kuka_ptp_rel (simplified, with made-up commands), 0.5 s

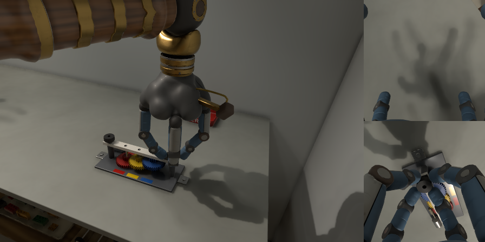R joints 90 33 -70 81 30 -93 -133, 500 -667 76, 0 0 -100, -37 93 0, 24, tips 0 -21 179, 23 0 179, 0 23 179, -22 0 179. L joints 79 12 -84 98 59 -98 30, 516 75 134, -13 -71 -69, -94 -12 31, 195, tips 0 110 179, 110 0 179, 0 -110 179, -110 0 179. Torso joints 525. Base. Camera 142 -796 374, 82 26 -50, 34 -94 6

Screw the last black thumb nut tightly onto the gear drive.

R: PTP_REL {A1 -1.11, A2 -1.47, A3 2.80, A4 0.12, A5 -2.12, A6 -0.87, A7 9.29}
R: GRIP(4.8)
R: SET_thumb({thumb_x 0.0, thumb_y 13.2, thumb_z -6.6})
R: SET_index({index_x -16.8, index_y -0.1, index_z -9.2})
R: SET_middle({middle_x -0.1, middle_y -17.9, middle_z -9.8})
R: SET_ring({ring_x 17.9, ring_y -0.3, ring_z -10.1})
